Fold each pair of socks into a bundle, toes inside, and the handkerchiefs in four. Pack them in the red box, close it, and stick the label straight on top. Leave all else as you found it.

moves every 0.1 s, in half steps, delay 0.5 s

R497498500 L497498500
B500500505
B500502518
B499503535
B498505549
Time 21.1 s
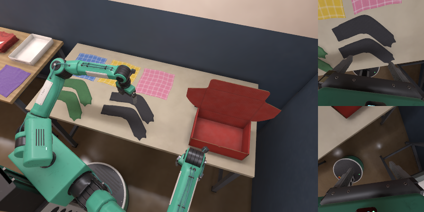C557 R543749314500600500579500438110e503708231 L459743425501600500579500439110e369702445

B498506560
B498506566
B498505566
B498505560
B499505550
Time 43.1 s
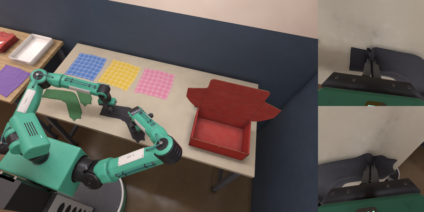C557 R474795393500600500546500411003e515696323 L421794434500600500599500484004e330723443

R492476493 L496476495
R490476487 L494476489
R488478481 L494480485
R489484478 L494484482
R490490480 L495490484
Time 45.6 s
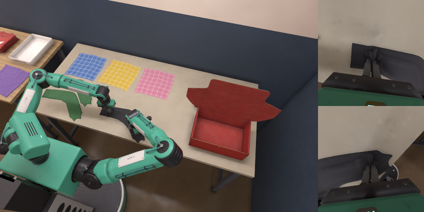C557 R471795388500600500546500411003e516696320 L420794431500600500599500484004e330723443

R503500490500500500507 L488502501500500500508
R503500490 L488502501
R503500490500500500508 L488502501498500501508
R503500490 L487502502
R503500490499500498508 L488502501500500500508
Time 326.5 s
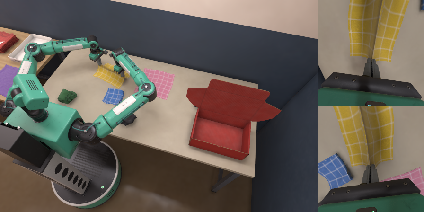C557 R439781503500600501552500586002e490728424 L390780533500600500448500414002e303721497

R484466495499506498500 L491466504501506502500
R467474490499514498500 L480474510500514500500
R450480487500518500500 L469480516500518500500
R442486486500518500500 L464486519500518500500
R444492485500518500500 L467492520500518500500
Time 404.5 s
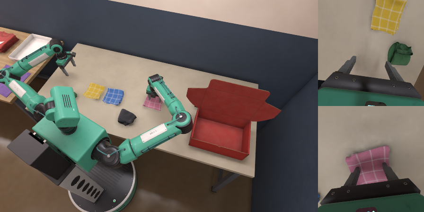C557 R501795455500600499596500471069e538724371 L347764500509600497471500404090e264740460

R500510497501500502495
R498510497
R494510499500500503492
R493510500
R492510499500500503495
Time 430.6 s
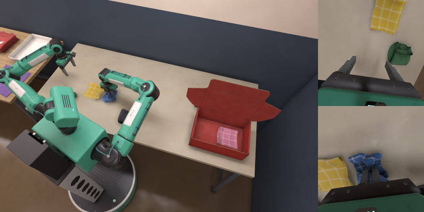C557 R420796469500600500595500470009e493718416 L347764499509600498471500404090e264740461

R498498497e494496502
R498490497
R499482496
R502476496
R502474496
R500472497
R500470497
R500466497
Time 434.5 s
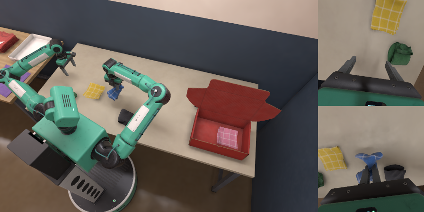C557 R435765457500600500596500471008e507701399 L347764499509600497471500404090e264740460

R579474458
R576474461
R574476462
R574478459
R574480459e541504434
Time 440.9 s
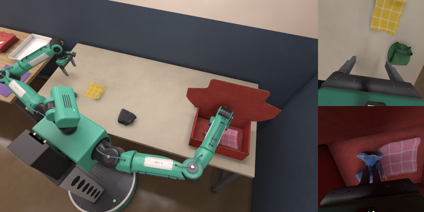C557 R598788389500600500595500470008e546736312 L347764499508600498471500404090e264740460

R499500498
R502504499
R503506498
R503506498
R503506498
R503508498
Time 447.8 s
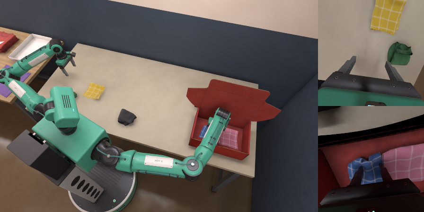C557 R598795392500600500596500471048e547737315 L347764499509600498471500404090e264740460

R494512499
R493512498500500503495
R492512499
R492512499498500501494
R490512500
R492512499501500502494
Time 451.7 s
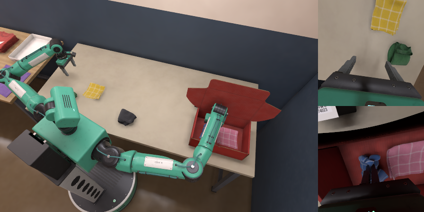C557 R592786394500600500596500470004e546736313 L347764499508600498471500404090e264740460

R490468500e498486501
R487462500
R486462501
R484466502
R482468503
R481472502
R478472501
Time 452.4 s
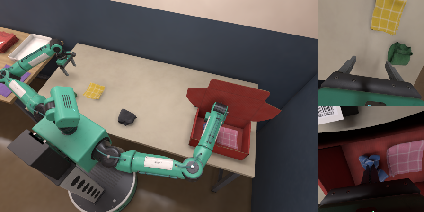C557 R591783394500600500596500470004e546734312 L347764499508600498471500404090e264740460

R476474501
R476478501
R484488502
R494496499
R499498498
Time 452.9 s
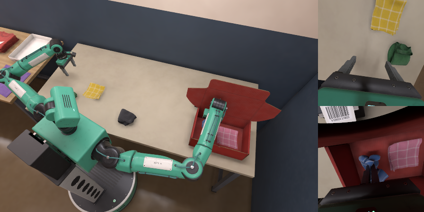C557 R587774395500600500596500470004e545732312 L347764499508600497471500404090e264740460

hold
R499496498
R496478498
R496454498
R493438498e498476511
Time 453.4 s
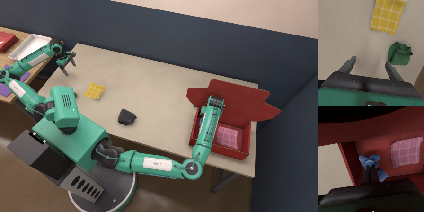C557 R582770396500600500596500470004e545731311 L347764499508600497471500404090e264740460

R493434498e497472512
R495436496
R495440496
R496458498
hold
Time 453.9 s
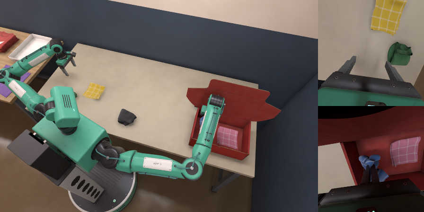C557 R582765395500600500595500470004e545730312 L347764499508600498471500404090e264740460

hold
hold
R499498498
hold
R497504500
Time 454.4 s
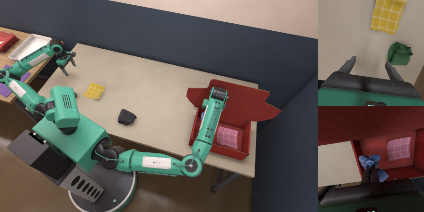C557 R581750395500600500595500470004e545725314 L347764499508600498471500404090e264740460

R494530502
R488556504
R488566504
R488562504
R490554503e502510496
R491548502
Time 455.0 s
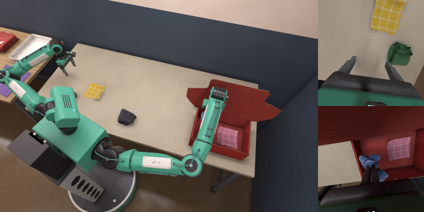C557 R581751395500600500595500470004e545725315 L347764499508600497471500404090e264740460

R493544500
R494544499
R496540501
R494534499
R496530498
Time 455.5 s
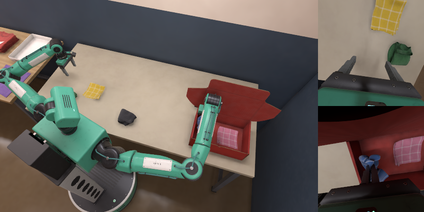C557 R578768397500600500596500470004e545730312 L347764499508600498471500404090e264740460

R499526498
R503522498
R509516496
R518514494
R522514493
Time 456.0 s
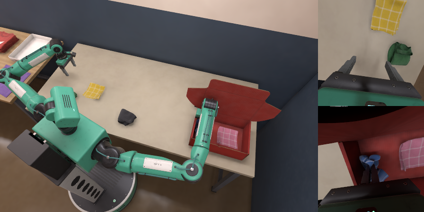C557 R577779397500600500596500470004e545733310 L347764499508600497471500404090e264740460

R524510492
R524508492
R522506493
R521504492
R521502492
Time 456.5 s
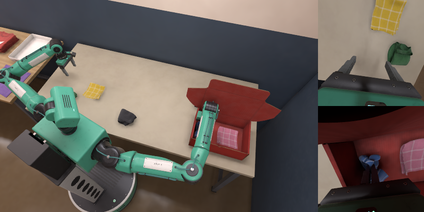C557 R580785396500600500596500470004e545735310 L347764499508600498471500404090e264740460

R521502492e502494509
R521502492
R521502492
R521504492
R520504493
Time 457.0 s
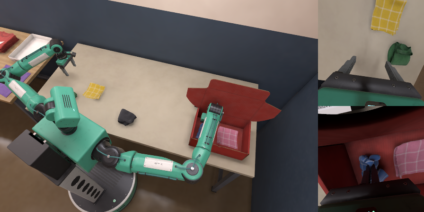C557 R586787394500600500596500471004e546736311 L347764499508600498471500404090e264740460

R517506492
R515510494
R514512495
R511512494
hold
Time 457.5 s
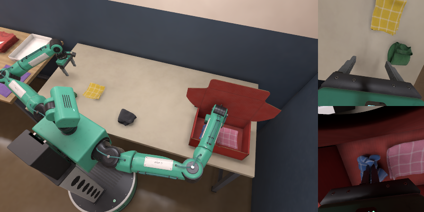C557 R593788393500600500596500471004e546736312 L347764499508600498471500404090e264740460

R502500499
hold
hold
R500506497
R502510496
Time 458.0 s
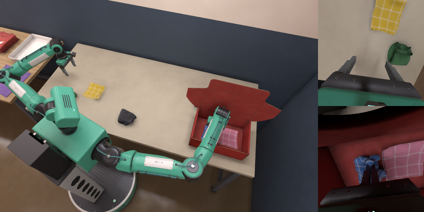C557 R596791391500600500596500470004e546737313 L347764499508600498471500404090e264740460

R503512498
R503512498
hold
hold
hold
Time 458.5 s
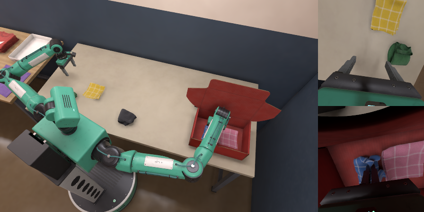C557 R597792391500600500596500471004e546737313 L347764499508600498471500404090e264740460

R499504498
R499508498
R499508498
R499510498
hold
hold
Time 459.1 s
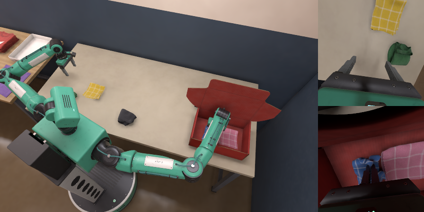C557 R598794391500600500596500471004e546737313 L347764499508600498471500404090e264740460

R497510500501500502510
hold
R496508498
R496508498498500501507
hold
R496506498500500500508
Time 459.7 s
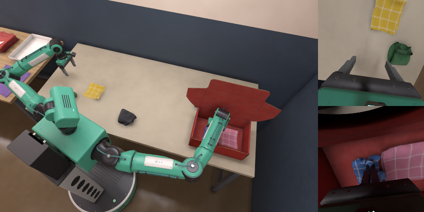C557 R598795391501600500596499471004e546738313 L347764499509600498471500404090e264740460

hold
R498506497500500500507
R496506498
R496506498500500503507
R496506498
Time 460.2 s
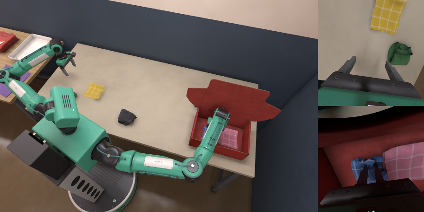C557 R597795391500600500596500470020e546738313 L347764499509600497471500404090e264740460

R496506498500500500507
hold
R498506497
hold
hold
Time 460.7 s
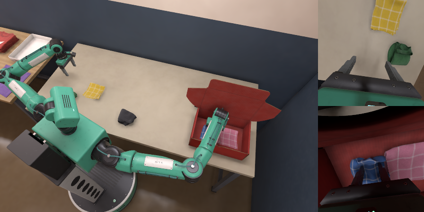C557 R596795392500600500596500471042e546738313 L347764499509600497471500404090e264740460

R498496497
R498486497
R499474498
R499462498498500501511e498486504
R494450495e497484500
R489440488500500500521e497484492
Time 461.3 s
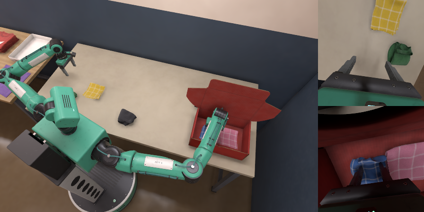C557 R595795392501600501596499471048e546738312 L347764499509600497471500404090e264740460

R483430480e494486482
R480428477e494486482
R486452485
R494482495
hold
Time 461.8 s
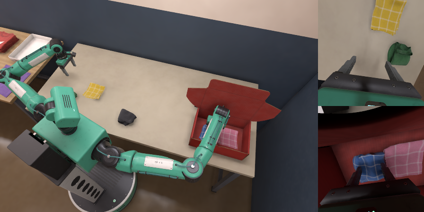C557 R595788391500600500596500471060e546736312 L347764499508600498471500404090e264740460

hold
R499500496500486500497
R501502494500472500495
R501504494500466500500
R501504494500464500500
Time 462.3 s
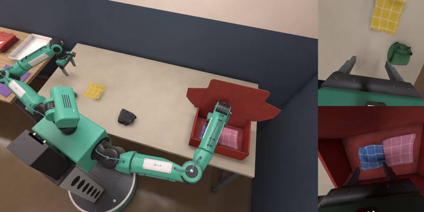C557 R592775388500600500596500470070e545733308 L347764499508600498471500404090e264740460

R499504496502464499500
R499504496502466499495
R499504496500466500500
R500504497500466500500
R500506497500464500500
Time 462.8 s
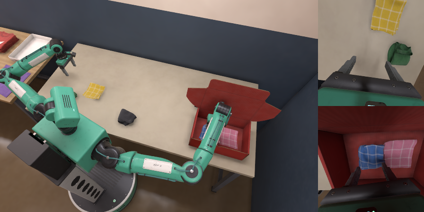C557 R592775387500600500599500487065e545734308 L347764499508600498471500404090e264740460

R500506497500464500500
R499504498500464500500e500494503
R500504500502464499496
R500506500502464499500
R499508498500464500495
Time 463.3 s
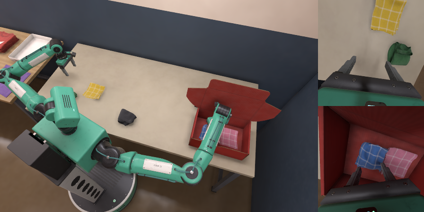C557 R592777386500600500598500520060e545735307 L347764499508600498471500404090e264740460

R500508500500464500500
R500508500500464500500
R500508500500462500500
R500510500502464499497
R500512503502466499500
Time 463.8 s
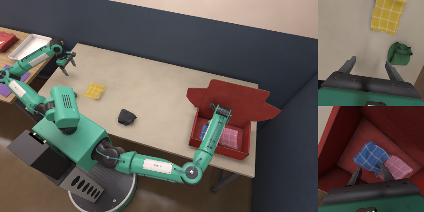C557 R593779386500600500585500552056e545735307 L347764499508600497471500404090e264740460

R501514504500468500500
R500516507500470500500
R502518509500470500500e502496513
R500518507500470500500
R500518507502472499500
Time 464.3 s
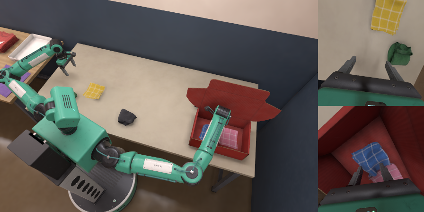C557 R593782387500600500563500578052e545736307 L347764499508600498471500404090e264740460

R500518503502482499500
R498518501
R500518500500500500497
R500518500500500500508
R498518501
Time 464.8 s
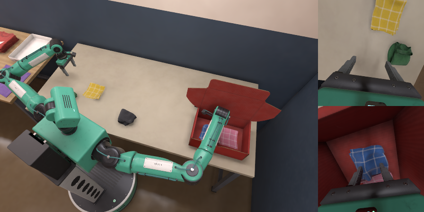C557 R594787389500600500537500593052e545736309 L347764499508600497471500404090e264740460

R498518501
R499510498
hold
hold
hold
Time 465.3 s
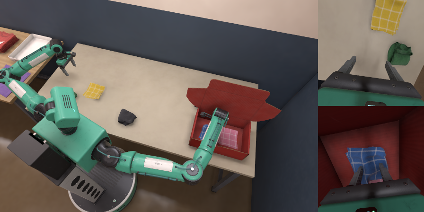C557 R594792390500600500529500596050e546738310 L347764499508600498471500404090e264740461

R496502491
R495502484
R494500479
R493500478
R493500478
R493500478
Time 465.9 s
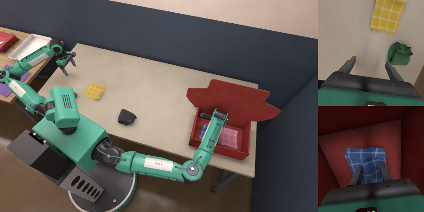C557 R594795390500600500529500596050e546738310 L347764499508600498471500404090e264740461

R494500479
R493500480
R493500478
R494500479
R496500488
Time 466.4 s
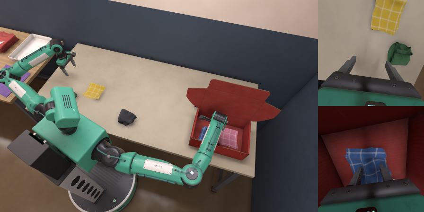C557 R592795385500600500529500596050e545739305 L347764499508600497471500404090e264740461

R498500494
hold
hold
R499490498
R499478498
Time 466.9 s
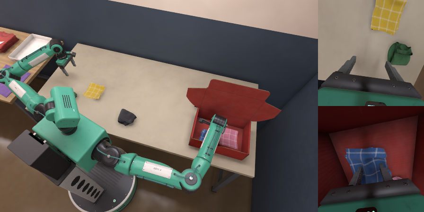C557 R591795380500600500529500596050e543741300 L347764499508600497471500404090e264740461

R500472500
R498472501
R500470507
R502470513e506480521
R506470521e506482525
R508470524e507486530
